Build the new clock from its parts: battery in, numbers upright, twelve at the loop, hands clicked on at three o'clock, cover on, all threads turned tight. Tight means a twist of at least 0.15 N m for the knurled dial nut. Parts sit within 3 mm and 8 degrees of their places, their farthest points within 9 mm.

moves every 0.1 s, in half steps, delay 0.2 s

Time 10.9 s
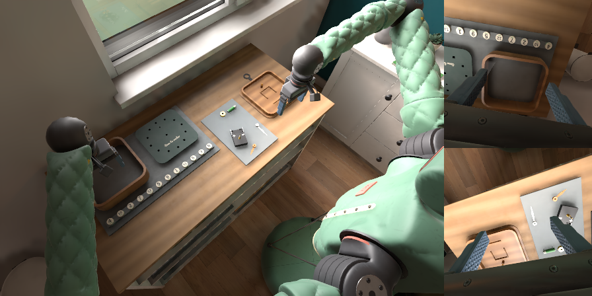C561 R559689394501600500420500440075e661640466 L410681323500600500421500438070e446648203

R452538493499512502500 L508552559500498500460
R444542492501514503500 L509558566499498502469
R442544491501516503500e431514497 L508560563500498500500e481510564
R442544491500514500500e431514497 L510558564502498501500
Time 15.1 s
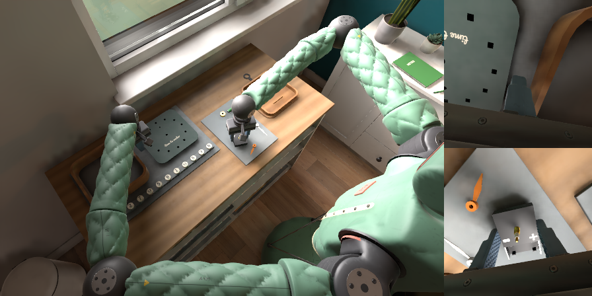C561 R517738389500600500403500475055e616660463 L415731370500600500426500433000e438661246

hold
R502498501
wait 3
R505484503500510500500
R509472509500522500500
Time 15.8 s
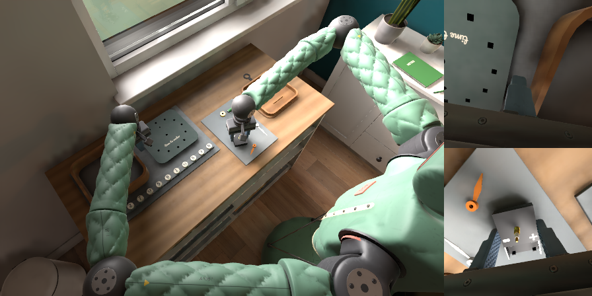C561 R517738389500600500403500475055e616660463 L415731370500600500426500433000e438661246

R518464528500546500500
R531466547500566500500
R542472566500582500500e570496519
R547480575500586500500e574494516
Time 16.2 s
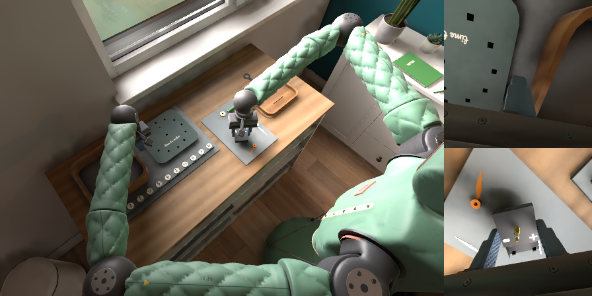C561 R520732394500600500400500505055e623658465 L415731370500600500426500433000e438661246

R550486583500590500500e583496516
R551488585500588500500
R553490586500588500500
R554492589500590500500
